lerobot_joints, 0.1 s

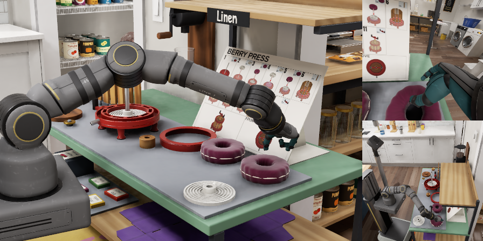R joints -6 62 -47 63 90 56 -30, 677 -81 84, 9 56 -83, 96 -28 -9, 30, tips 13 10 104, 13 69 105, 5 36 62. Torso joints 493. Base. Camera -83 -1136 558, 40 87 -30, 91 -42 0
{"j1.pos": -6.2, "j2.pos": 61.8, "j3.pos": -47.3, "j4.pos": 63.2, "j5.pos": 90.4, "j6.pos": 56.4, "j7.pos": -30.1, "grip.pos": 37, "thumb_x.pos": 12.6, "thumb_y.pos": 9.9, "thumb_z.pos": 104.4, "index_x.pos": 12.7, "index_y.pos": 68.5, "index_z.pos": 105.4, "middle_x.pos": 5.3, "middle_y.pos": 36.2, "middle_z.pos": 62.2, "t1.pos": 493.4, "forward.pos": 0.0, "left.pos": 0.0, "turn_left.pos": 0.0}

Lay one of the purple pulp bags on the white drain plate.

{"j1.pos": -4.0, "j2.pos": 63.5, "j3.pos": -47.2, "j4.pos": 60.1, "j5.pos": 90.2, "j6.pos": 56.2, "j7.pos": -28.3, "grip.pos": 37, "thumb_x.pos": 12.5, "thumb_y.pos": 10.0, "thumb_z.pos": 104.4, "index_x.pos": 12.7, "index_y.pos": 69.3, "index_z.pos": 105.3, "middle_x.pos": 5.3, "middle_y.pos": 36.2, "middle_z.pos": 62.3, "t1.pos": 493.1, "forward.pos": 0.0, "left.pos": 0.0, "turn_left.pos": 0.0}
